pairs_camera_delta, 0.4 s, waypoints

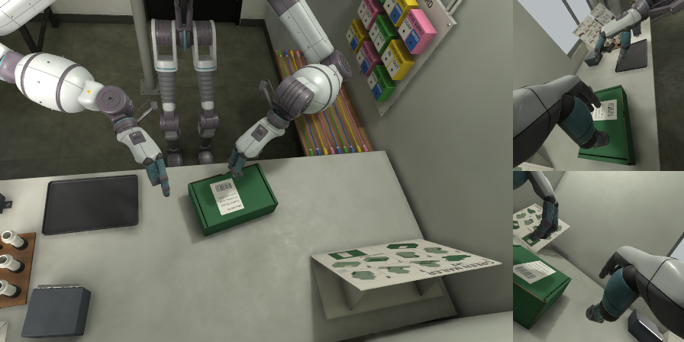R -273 36 909, 18 86 49, 51 34 -79, 48, tips 21 11 153, 21 105 155, 8 54 93. L -33 -29 971, -16 50 85, 67 -58 47, 62, tips 21 -17 154, 30 -100 155, 6 -99 155. Base. Camera 1005, 16 -49 -86

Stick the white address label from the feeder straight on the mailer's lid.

R: position x=+0 y=+0 z=+0 rotation rx=+0.0 ry=+0.1 rz=+0.1 grip=+1 thumb thumb_x=+0 thumb_y=+0 thumb_z=+0 index index_x=+0 index_y=+0 index_z=+0 middle middle_x=+1 middle_y=+1 middle_z=-1 | L: position x=+43 y=-35 z=-15 rotation rx=+2.0 ry=-4.8 rz=-8.8 grip=+14 thumb thumb_x=+0 thumb_y=+7 thumb_z=+0 index index_x=+0 index_y=-6 index_z=+0 middle middle_x=+0 middle_y=-6 middle_z=+0 | base forward=+0 left=+0 turn_left=+0.0
